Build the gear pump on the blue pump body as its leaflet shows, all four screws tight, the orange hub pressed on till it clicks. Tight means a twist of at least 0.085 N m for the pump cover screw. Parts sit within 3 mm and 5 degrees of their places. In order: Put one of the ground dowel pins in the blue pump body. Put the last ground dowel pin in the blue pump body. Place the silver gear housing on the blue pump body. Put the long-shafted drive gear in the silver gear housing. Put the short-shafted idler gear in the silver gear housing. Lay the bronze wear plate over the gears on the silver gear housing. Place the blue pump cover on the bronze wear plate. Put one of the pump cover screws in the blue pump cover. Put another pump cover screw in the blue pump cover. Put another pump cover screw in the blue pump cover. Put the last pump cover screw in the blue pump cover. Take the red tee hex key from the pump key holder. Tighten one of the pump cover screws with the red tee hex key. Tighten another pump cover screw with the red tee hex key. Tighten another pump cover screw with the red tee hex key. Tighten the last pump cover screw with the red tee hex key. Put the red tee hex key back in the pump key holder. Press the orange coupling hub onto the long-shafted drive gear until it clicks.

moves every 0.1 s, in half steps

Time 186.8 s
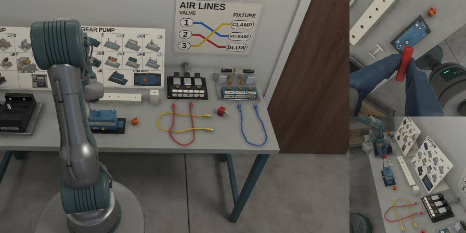C547 R426719473500600500558500418017e442602396

R502504496
R501506498
R501504498
R501502498500498500500
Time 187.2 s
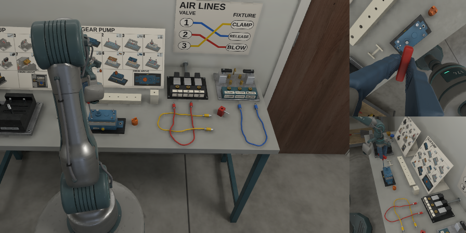C547 R426721473500600500558500418017e442602397

hold
R502496496500500500500
hold
R502498496500504500500
R502496496500522500500
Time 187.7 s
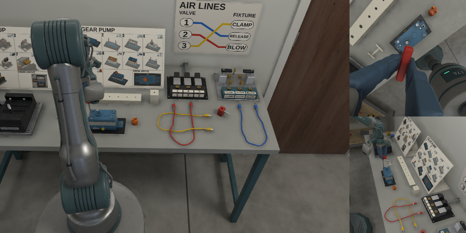C547 R426721473500600500558500418017e442602397

R497496496498548499500
R496496496498578499500
R494496495500598500500
R496496496502608501500
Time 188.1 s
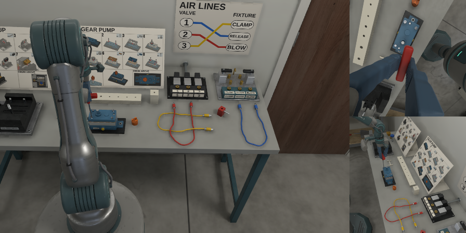C547 R425721473501600499508499400017e441602397

R494496499500610500500
R493496501500610500500
R495496502500610500500
R496498503502612501500
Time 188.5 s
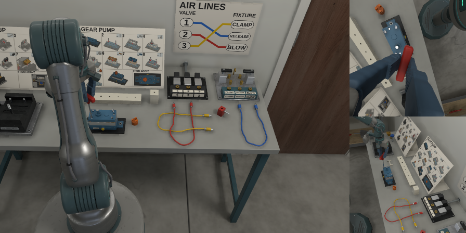C547 R423721474500600499433500426017e441603397

R498498504500612500500
R497498505500610500500
R500498504501610498500
R502498505501612498500
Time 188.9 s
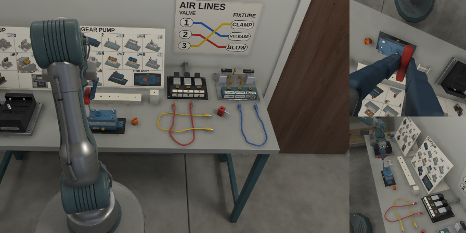C547 R422721475500600499400500499017e440603399

R504498504501612498500
R504498504500610500500
R507498504501610498500
R508498502501610498500
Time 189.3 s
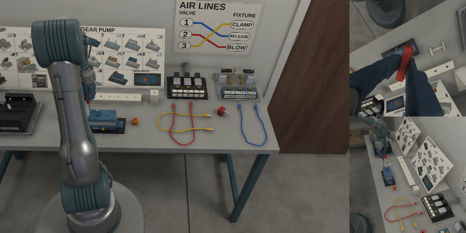C547 R423721477499600500432500573017e440604400

R509498500501610498500
R509498500501612498500
R510498498501612498500
R511498496500610500500
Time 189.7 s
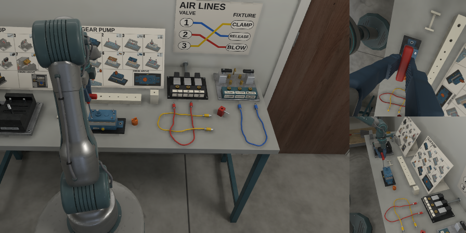C547 R425721478500600500508500600017e441604400

R512498495500610500500
R510498494499612497500
R506498492499608497500
R506498492499588497500
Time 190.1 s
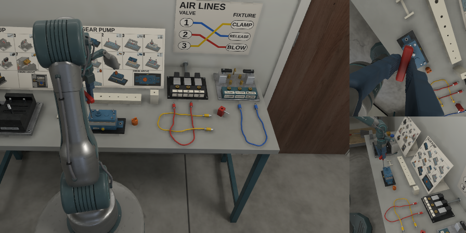C547 R426721477500600500578500563017e441603399

R504496493500562500500
R503492495500534500500
R502488496498508499500
R501486498498476499500
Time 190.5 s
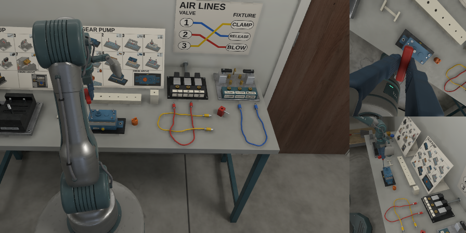C547 R427720476500600500593500538017e442603398

R499492502500448500500
R496498503502418501500
R496498504502394501500
R495498502502384501500
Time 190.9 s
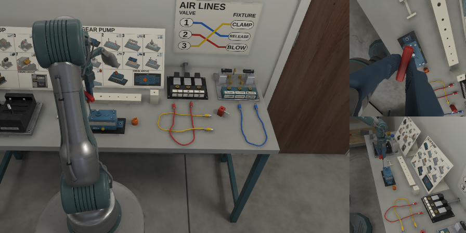C547 R426720477500600500558500582017e441603399

R493498501500382500500
R492496498499382502500
R492496498499382502500
R494496495501382503500
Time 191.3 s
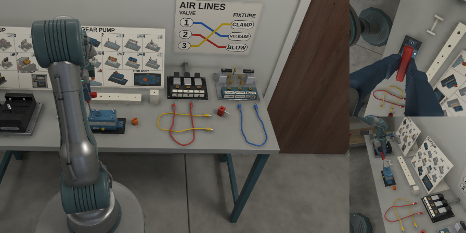C547 R424720478500600500474500597017e441604399

R493496492501380503500
R494496490501380503500
R496498489500382500500
R499498488500382500500
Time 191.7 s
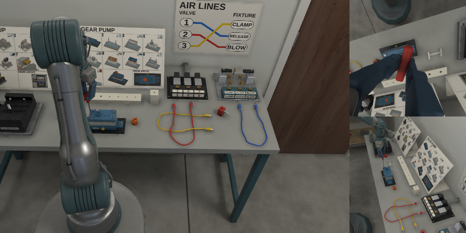C547 R423719476499600500409499541017e440603398

R499498488499380502500
R502498487499380502500
R505498489498382499500
R507496490500382500500
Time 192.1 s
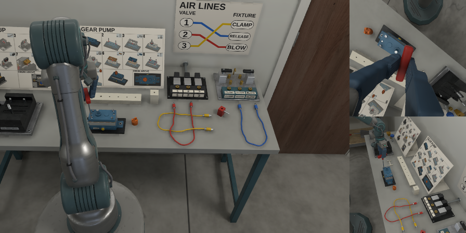C547 R423720474499600500411499455017e441603397

R507496490500380500500
R509496491500380500500
R510496494500382500500
R511498496500382500500
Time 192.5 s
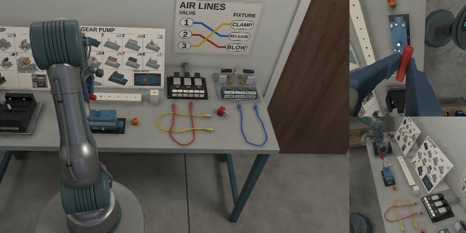C547 R424719473500600499478499402017e441602396

R512498499500380500500
R511498501500380500500
R511496501500386500500
R508496502501406498500
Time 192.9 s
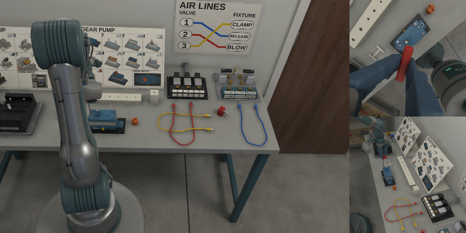C547 R426720474500600499561499421017e442602396

R506498501501432498500
R503500499500462500500
R501500498502486501500
R501502498
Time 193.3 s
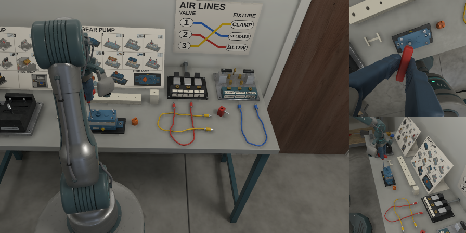C547 R427720474501600500583499445017e442602397

R502504496
hold
hold
hold
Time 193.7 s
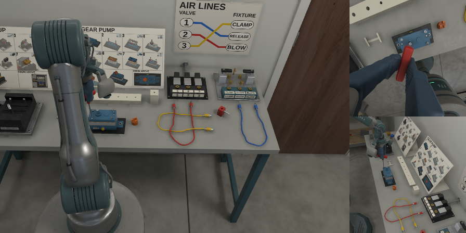C547 R427721474500600500583500445017e442603397

R500498496500524500500
R498498495500552500500
R496498494500582500500
R495498493498606499500
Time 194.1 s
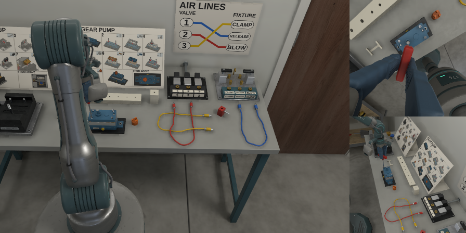C547 R426721473501600500559500419017e441602397

R494498495500618500500
R493498496500618500500
R493498496500618500500
R494498499500620500500
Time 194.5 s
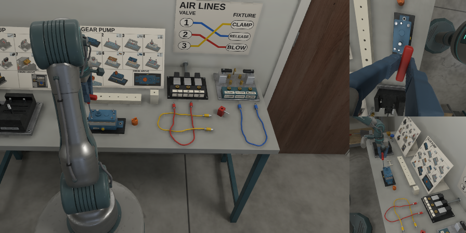C547 R424721473501600499476499403017e441603397

R495498502500620500500
R495498502500620500500
R496498503501618498500
R498498504503618499500
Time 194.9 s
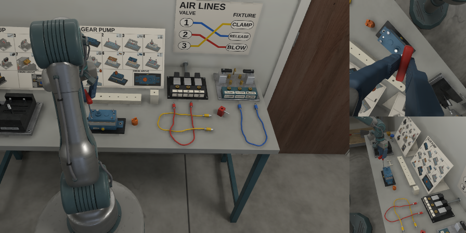C547 R423721474500600499409500458017e440603398

R502498505502620501500
R504498506500620500500
R504498506500620500500
R504498504501618498500
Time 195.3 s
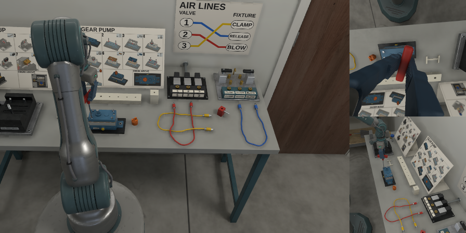C547 R423721476499600499410499544017e440604399

R507498504501618498500
R510498503501620498500
R511498501501620498500
R510498498501620498500
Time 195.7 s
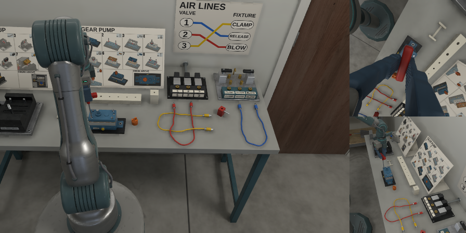C547 R424721477499600500477500597017e441604400

R511498496501618498500
R511498496499618497500
R510498494498620499500
R509498491499616497500
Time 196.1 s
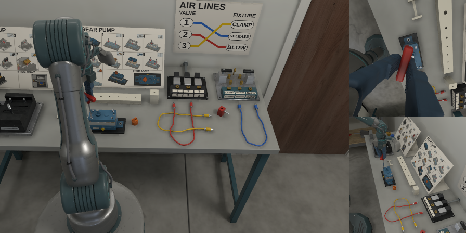C547 R426721477500600500561500579017e441604400

R507498490501594498500
R504496493499568497500
R504492496498536499500
R502488496498508499500
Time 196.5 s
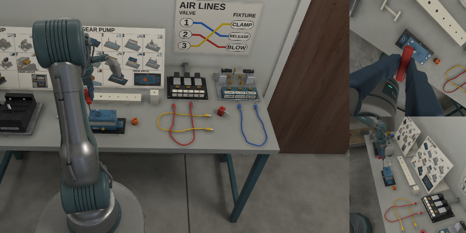C547 R427721476500600500593500538017e442603399

R501486498500476500500
R500492500500448500500
R496498503500418500500
R496498504500396500500
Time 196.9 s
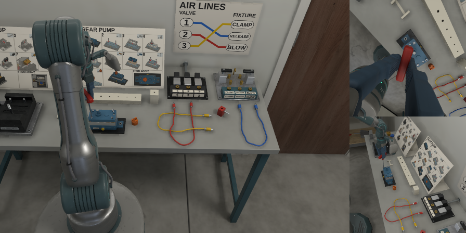C547 R427720476500600500580500560017e441603399

R494496504502384501500
R493496501501382503500
R492498498501382503500
R493498496501382503500
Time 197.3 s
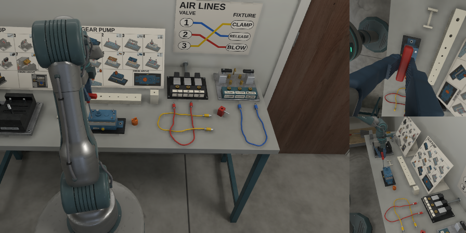C547 R425720478500600500496500600017e441603399

R492496494500382500500
R493496492500382500500
R496496491499380502500
R496498489499380502500
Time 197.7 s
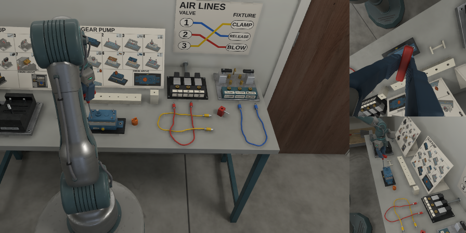C547 R423720477500600500420500560017e440603399

R499498488499382502500
R499498488499382502500
R502496487499380502500
R504496488500380500500
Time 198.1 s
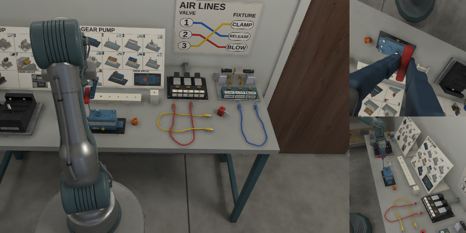C547 R422720475499600500403499476017e441603397

R507498490500382500500
R509498491500382500500
R510498494500380500500
R510496494500380500500
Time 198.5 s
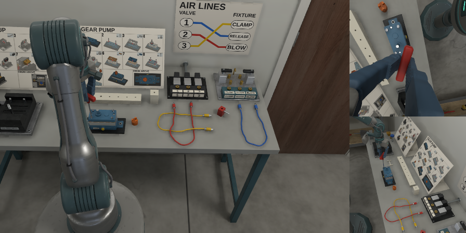C547 R424720473499600500457499410017e441602396

R511496496498382499500
R511496496500382500500
R511498501500380500500
R511498501500384500500
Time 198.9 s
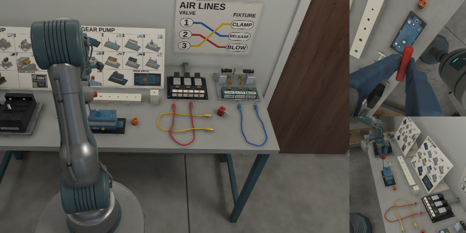C547 R426720473500600499543499410017e442602396

R508498502501406498500
R504498502503432499500
R503498499502462501500
R504500497
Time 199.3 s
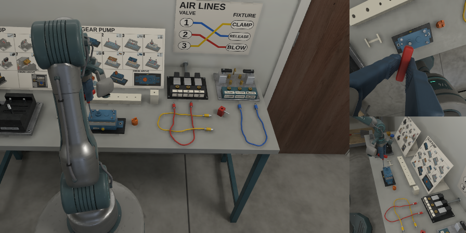C547 R427720474501600500583499444017e442602397

R502502496
R501504498500500500500
R501502498
R502500496
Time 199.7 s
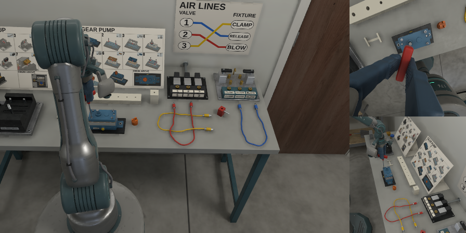C547 R427721474500600500583500445017e442603397

R502498496
hold
R502498496500502500500
R500498496500524500500
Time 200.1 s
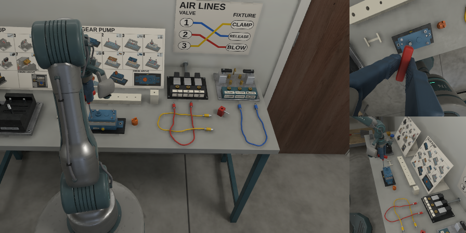C547 R427721474500600500583500444017e442603397

R498496495498550499500
R496496494498582499500
R495496493500606500500
R495496493500618500500
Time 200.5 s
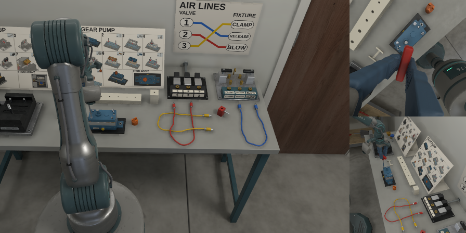C547 R425721473501600500540499409017e441603397

R494496495500620500500
R492496498500618500500
R494496499500618500500
R495496502500620500500
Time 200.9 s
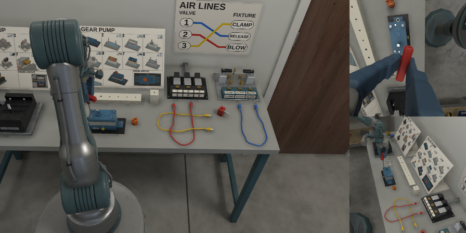C547 R424721473500600499455500411017e441603397

R496496503500620500500
R496496504500620500500
R497496505501620498500
R499498506501618498500
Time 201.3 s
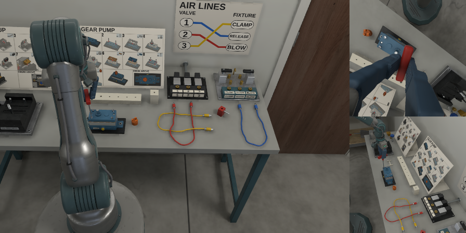C547 R422721475500600499402500479017e440603399

R502498505503618499500
R504496504503620499500
R506498505503620499500
R509498504500620500500
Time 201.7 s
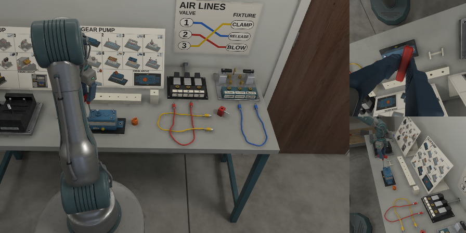C547 R423721476500600500416500554017e440604400

R510498503501618498500
R511498501501618498500
R510498498501620498500
R511498496501620498500
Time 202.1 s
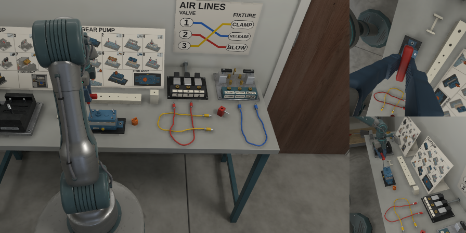C547 R425721478499600500499500600017e441604400

R511498496499618497500
R510498494499618497500
R509498491499614497500
R507498490501594498500
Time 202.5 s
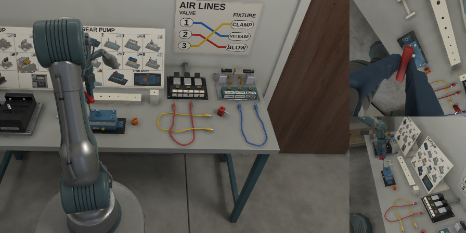C547 R426721477500600500576500565017e441603399

R506496492501568498500
R504492496498538499500
R503486499498508499500
R501488498499476497500
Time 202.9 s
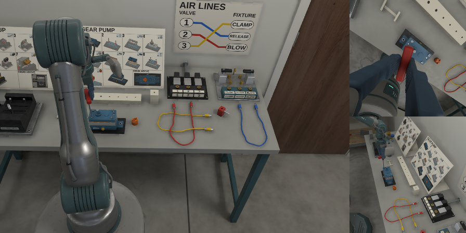C547 R427720476500600500592500538017e442603398

R498494499501448498500
R496498503500418500500
R496498504499396502500
R494496504501384503500
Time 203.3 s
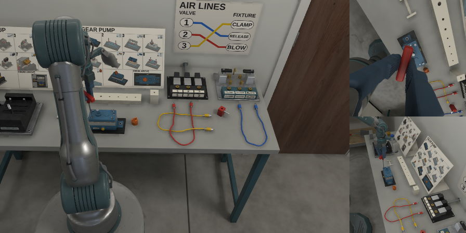C547 R426720477501600500558500582017e441603399

R493496501501382503500
R492496498501382503500
R491496496502382501500
R492496494502382501500
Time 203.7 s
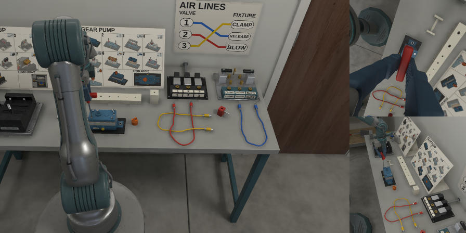C547 R424720478500600501474499597017e441603399

R493496492499382502500
R496498491499380502500
R496498489499380502500
R499498488500382500500
